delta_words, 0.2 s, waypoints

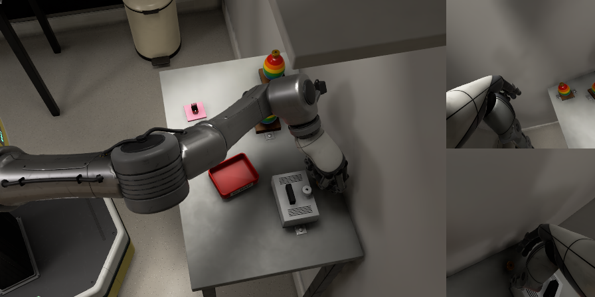R 209 916 458, 0 100 -1, 66 -1 -75, 46, tips 13 20 134, 26 81 135, 7 82 135, -11 44 71. L -77 657 851, 0 100 0, -88 0 -48, 104, tips 9 10 133, 25 -112 135, 7 -113 135, -11 -113 131. Base. Camera 969, -1 87 50, 100 1 0

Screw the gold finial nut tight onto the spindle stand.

R down 6 cw 2 open 1t500500500i500500500m500501500r500499499 L right 0 B500500500
